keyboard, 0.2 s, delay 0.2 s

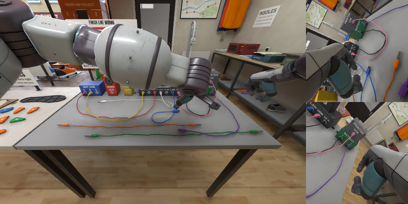R 501 253 431, 26 96 10, 0 -10 100, 5, tips 24 40 133, 26 77 136, 9 54 93. L 130 294 435, -29 90 32, -54 12 -83, 7, tips 24 -39 134, 27 -77 135, 8 -54 93. Base. Head 0 33. Camera 398, 0 55 84, 100 0 0

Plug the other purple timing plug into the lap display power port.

L> a2 f10 s23 k1 q8 l1
